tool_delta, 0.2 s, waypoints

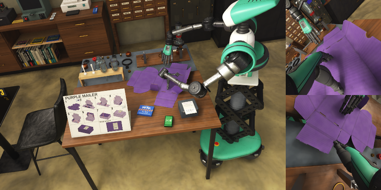R 109 1217 1814, 19 87 45, -44 48 -76, 28, tips 55 104 74, 27 140 101, 4 153 102, -17 141 103, -39 120 88. L 58 1253 1476, 1 100 1, -21 2 -98, 96, tips 15 12 123, 21 -106 124, 4 -106 125, -13 -107 122, -28 -104 102. Base. Camera 2069, -8 67 73, 99 12 0

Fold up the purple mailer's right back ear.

R499500500500500500501i500503496m500500500r499504495l500502497 L500501508500500500500t500500500i500499499m499500500r500500500l501500500 B500500500
